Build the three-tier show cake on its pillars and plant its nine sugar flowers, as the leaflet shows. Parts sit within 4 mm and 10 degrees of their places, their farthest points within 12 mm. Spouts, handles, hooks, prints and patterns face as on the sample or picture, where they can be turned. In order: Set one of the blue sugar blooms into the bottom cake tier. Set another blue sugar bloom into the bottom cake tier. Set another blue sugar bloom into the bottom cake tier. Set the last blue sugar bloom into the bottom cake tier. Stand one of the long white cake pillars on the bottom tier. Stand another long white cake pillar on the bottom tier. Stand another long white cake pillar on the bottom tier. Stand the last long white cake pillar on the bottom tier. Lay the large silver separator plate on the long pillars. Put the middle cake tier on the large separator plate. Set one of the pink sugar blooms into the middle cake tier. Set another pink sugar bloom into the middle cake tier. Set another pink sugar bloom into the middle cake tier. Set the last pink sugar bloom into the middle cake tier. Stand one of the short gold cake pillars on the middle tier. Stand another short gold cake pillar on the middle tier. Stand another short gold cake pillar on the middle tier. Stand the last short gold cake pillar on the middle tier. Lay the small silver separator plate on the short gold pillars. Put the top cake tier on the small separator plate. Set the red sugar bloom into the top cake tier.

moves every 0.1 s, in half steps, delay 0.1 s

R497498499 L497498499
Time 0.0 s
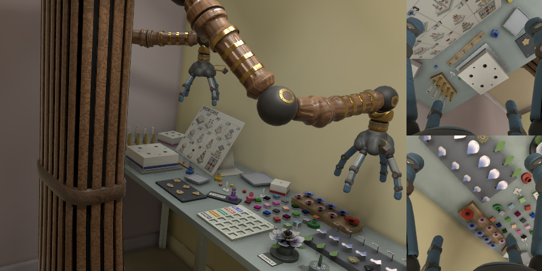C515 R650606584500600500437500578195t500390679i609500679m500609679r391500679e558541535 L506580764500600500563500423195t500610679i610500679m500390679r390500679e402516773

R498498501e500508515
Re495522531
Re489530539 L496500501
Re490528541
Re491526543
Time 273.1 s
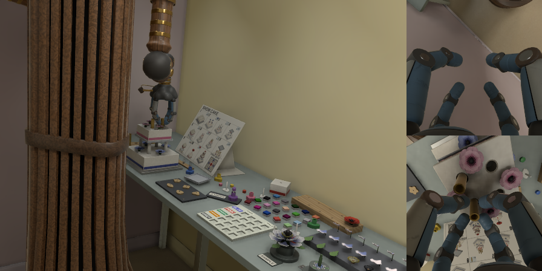C515 R464611755501600502553498585027t500476678i524500679m500524679r476500679e465535649 L315563781500600500557500418060t500540679i540500679m500460679r461500679e240465715

R503472497
R501446502t500498500i502500500m500502500r498500500
R495456525
R489480552
R485504576
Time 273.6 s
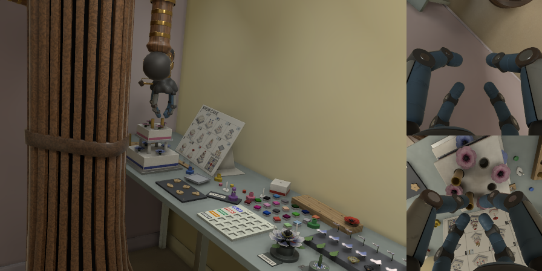C515 R463603758501600502553497585031t500475678i525500679m500525678r475500679e464536651 L315563781500600500557500418060t500540679i540500679m500460679r461500679e240465715

R481520592
R481528597
R479528593501500502500
R480530588501500502500
R480534588501500502500
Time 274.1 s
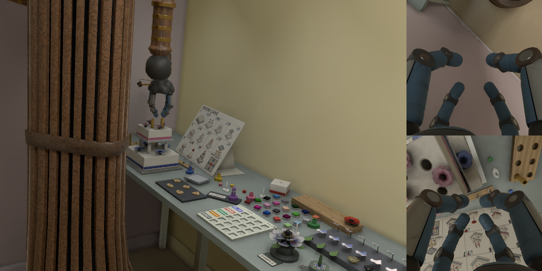C515 R457609784501600501553499585031t500474678i526500679m500525679r475500679e463539676 L315563782500600500557500418060t500540679i540500679m500460679r461500679e240465715

R480538588
R482540588
R483546585500500500500
R482554581
R484562568
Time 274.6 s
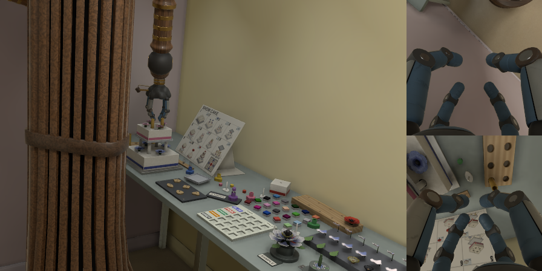C515 R451622809501600499553500585031t500474678i526500679m500525679r475500679e462537704 L315563781500600500557500418060t500540679i540500679m500460679r461500679e240465715

R489566552
R495554529
R499538509
R501518497503500501500
R501504496
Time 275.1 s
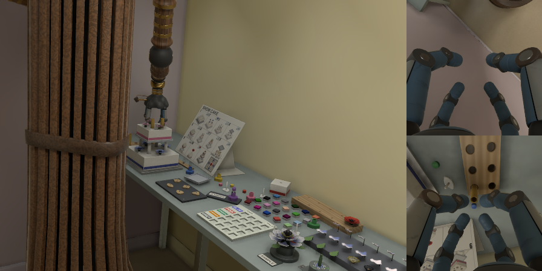C515 R449636820501600499553500585031t500474678i526500679m500525679r475500679e460532721 L315563782500600500557500418060t500540679i540500679m500460679r461500679e240464715

hold
hold
R503512497
R503524497
R502534499
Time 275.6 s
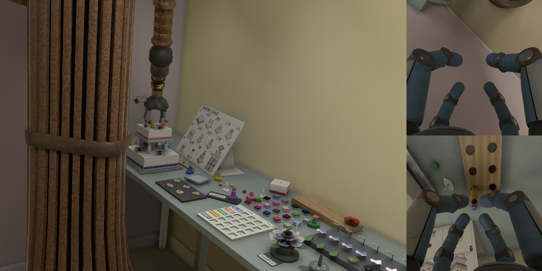C515 R449638819500600500553500585031t500474678i526500679m500525679r475500679e460531722 L315563781500600500557500418060t500540679i540500679m500460679r461500679e240465715

R499538498
R501534497
R503526497t500502500i497500500m500498500r502500500
R501514497t500504500i495500500m500496500r505500500
Rm500496500
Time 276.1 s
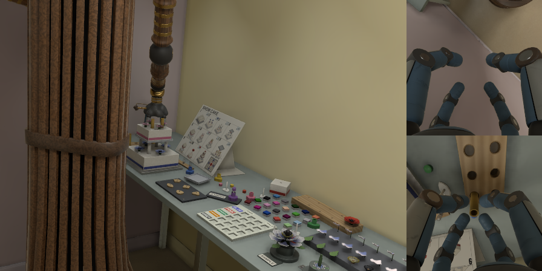C515 R449648820500600500553500585030t500475678i525500679m500525679r476500679e459529727 L315563781500600500557500418060t500540679i540500679m500460679r461500679e240465715

R501500497t500504500i495500500m500495500r505500500
R501500497501500502500t500504500i495500500m500495500r505500500
Rt500504500i495500500m500495500r505500500
Rt500504500i494500500m500495500r505500500
Rt500504501i494500500m500495500r506500500
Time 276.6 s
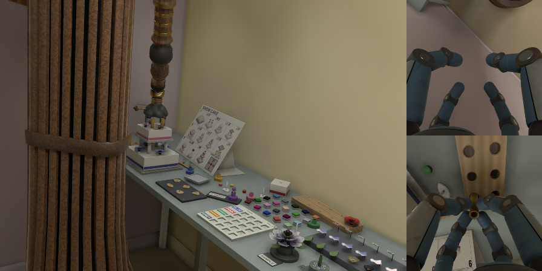C515 R449648820500600500553500585017t500482678i517500679m500518679r483500679e459529727 L315563781500600500557500418060t500540679i540500679m500460679r461500679e240465715

Rt500504501i499500500m500495500r501500500
R501494497t500501500i497500499m500498500r503500499
R503470497t500509494i483500490m500485491r516500490
R503442497t500518487i470500480m500472480r529500480
R501428496500498500500t500525483i462500471m500464472r538500472
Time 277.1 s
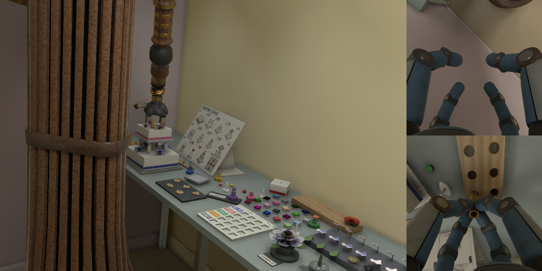C515 R449643820500600500553500585010t500485679i515500679m500515679r485500679e460530725 L315563782500600500557500418060t500540679i540500679m500460679r461500679e240465715

R500422494i463500472r536500473
R501412489500496500500t500523484m500466474
R502402480
R500400468497496499500
R499402458497494499500
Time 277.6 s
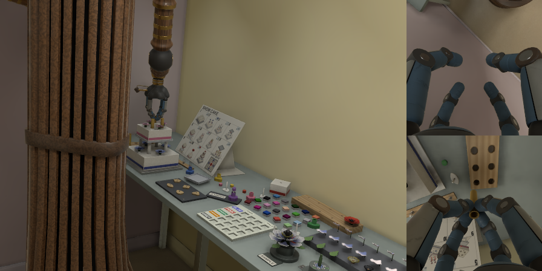C515 R449619816500600501550499586009t500486678i514500679m500514678r486500678e461534714 L315563781500600500557500418060t500540679i540500679m500460679r461500679e240465715

R499410444498494501500
R499420431498494501500
R498436416498494501500
R497450406497494499500
R497464400497494499500
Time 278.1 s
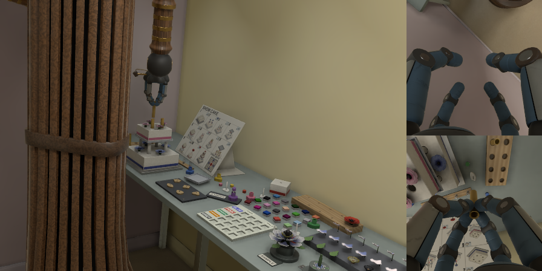C515 R448598798499600501545500589009t500486678i514500679m500514678r486500678e462538697 L315563781500600500557500418060t500540679i540500679m500460679r461500679e240465715

R496474396498494501500
R495482392498494501500
R495488392
R496496396498496501500
R499506404498496501500
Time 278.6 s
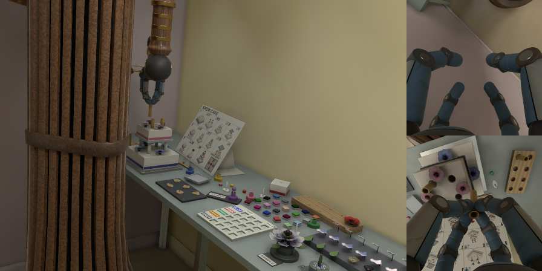C515 R446592770500600501541499591009t500486678i514500679m500514678r486500678e463539671 L315563781500600500557500418060t500540679i540500679m500460679r461500679e240465715

R499518433
R499524465499498498500
R500516485
R501504496498500501500
hold
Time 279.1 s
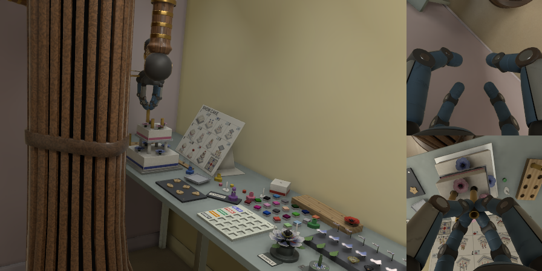C515 R446596758500600500539499592009t500486678i514500679m500514678r486500678e465537656 L315563781500600500557500418060t500540679i540500679m500460679r461500679e240465715

hold
hold
hold
R503498495
hold
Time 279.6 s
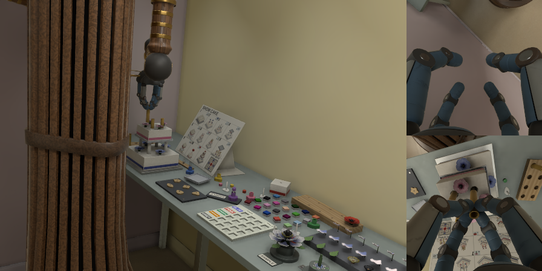C515 R446596758500600500539500592009t500486678i514500679m500514678r486500678e465537656 L315563781500600500557500418060t500540679i540500679m500460679r461500679e240465715

hold
R501500497
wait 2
R501510496502500499500
R499520496504500501500
R499522498
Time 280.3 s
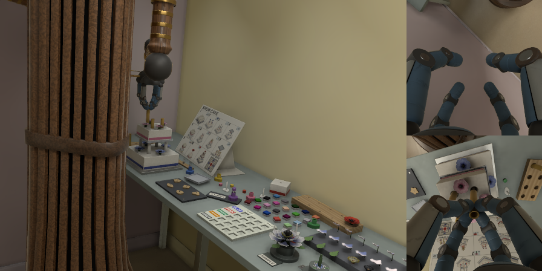C515 R446597758500600500539500592009t500486678i514500679m500514678r486500678e465537655 L315563781500600500557500418060t500540679i540500679m500460679r461500679e240465715

R502522499
R502526499
R501532497e509500501
R501538497
R503542495
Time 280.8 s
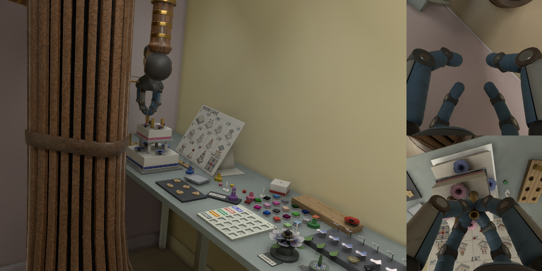C515 R445603758500600502539499592008t500486678i514500679m500514678r486500678e465536654 L315563781500600500557500418060t500540679i540500679m500460679r461500679e240465715

R503538495
R503532495
R501528497i464501473r535499475
R501524497
R503524495i464500473r536500473
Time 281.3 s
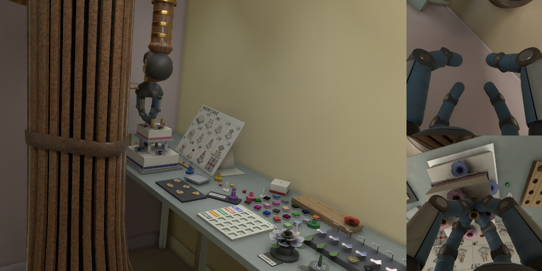C515 R445611758500600502539498592008t500486677i514500678m500514678r486500678e466536655 L315563781500600500557500418060t500540679i540500679m500460679r461500679e240465715

hold
hold
R503512495t500517489i472500481m500473482r528500481
R503502495t500506497i490500495m500490495r510500495
R501502496t500499500i501500500m500501500r499500500
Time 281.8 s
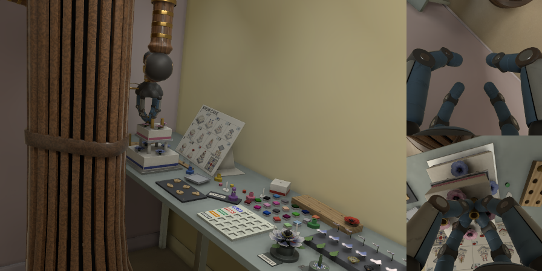C515 R445610758500600502539498592009t500486677i514500678m500514678r486500678e466536654 L315563781500600500557500418060t500540679i540500679m500460679r461500679e240465715

Rt500499500
Rt500499499i501500499m500501499r499500499
Rt500498499i502500499m500502499r499500499
Rt500494500i507500500m500506500r494500500
Rt500493501i508500500m500507500r493500500
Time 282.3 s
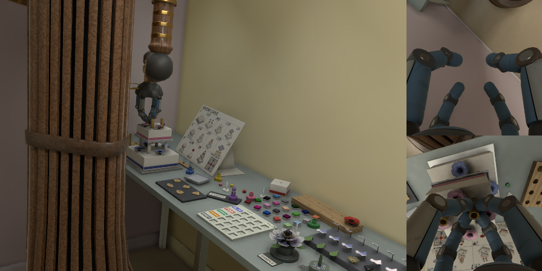C515 R445611758500600502539499592014t500483677i516500678m500517678r483500678e466536654 L315563781500600500557500418060t500540679i540500679m500460679r461500679e240465715

Rt500495502i506500501m500506501
R504498499m500503501
Rr499500501
hold
hold
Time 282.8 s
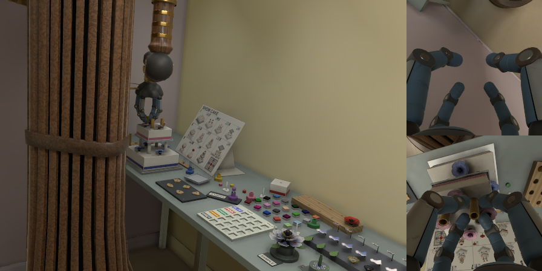C515 R446611758500600502539499592028t500476679i524500679m500524679r476500679e466536654 L315563781500600500557500418060t500540679i540500679m500460679r461500679e240465715

hold
hold
R500500500
hold
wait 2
R503472497
